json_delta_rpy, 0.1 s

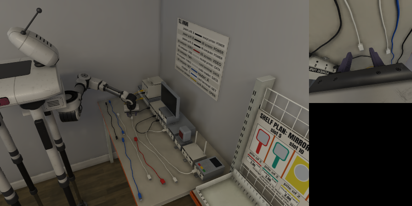R 671 221 856, 11 41 -91, -97 25 0, 52. Base. Camera 290 -1094 1850, 34 77 -55, 92 -40 0

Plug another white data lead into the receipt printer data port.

{"arm": {"position": {"x": 1.0, "y": 3.4, "z": -7.0}, "rotation": {"roll": 0.0, "pitch": 0.0, "yaw": 0.2}, "grip": 0.23}}
